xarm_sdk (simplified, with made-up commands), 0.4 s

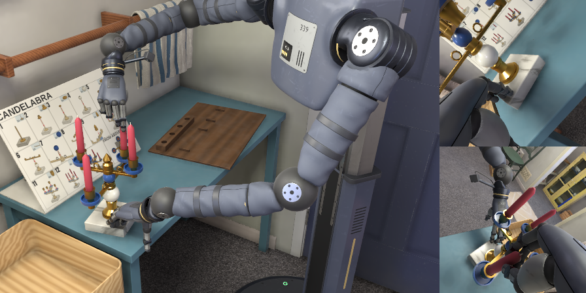R 487 -282 260, 1 3 -100, 29 96 3, 0, tips 19 41 122, 22 67 127, 6 45 119, -10 43 56, -22 42 51. L 520 -75 32, 16 -12 -98, -37 91 -17, 96, tips 15 12 123, 21 -102 125, 4 -106 125, -13 -107 122, -28 -104 102. Base. Camera 735 935 882, -36 -79 -49, -91 40 3
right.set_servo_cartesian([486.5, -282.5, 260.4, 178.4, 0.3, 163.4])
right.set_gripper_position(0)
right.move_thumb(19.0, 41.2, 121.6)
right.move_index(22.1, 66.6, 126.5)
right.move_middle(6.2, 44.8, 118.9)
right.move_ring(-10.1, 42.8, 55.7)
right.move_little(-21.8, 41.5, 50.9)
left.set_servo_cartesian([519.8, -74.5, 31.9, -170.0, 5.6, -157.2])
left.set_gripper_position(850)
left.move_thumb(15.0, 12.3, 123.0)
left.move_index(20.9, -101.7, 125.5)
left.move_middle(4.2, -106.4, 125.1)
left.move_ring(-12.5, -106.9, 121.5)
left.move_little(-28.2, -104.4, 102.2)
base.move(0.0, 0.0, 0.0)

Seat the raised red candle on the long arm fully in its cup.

right.set_servo_cartesian([486.8, -286.7, 233.0, 179.6, 0.1, 163.5])
right.move_thumb(20.6, 71.8, 104.0)
right.move_index(19.7, 37.9, 115.5)
right.move_middle(4.6, 39.1, 115.6)
right.move_ring(-10.6, 42.7, 56.2)
right.move_little(-21.4, 41.5, 50.9)
left.set_servo_cartesian([519.4, -72.9, 24.0, -171.5, 5.3, -157.6])
left.set_gripper_position(764)
left.move_thumb(15.0, 12.0, 123.1)
left.move_index(21.9, -94.7, 127.5)
left.move_middle(4.6, -104.5, 126.0)
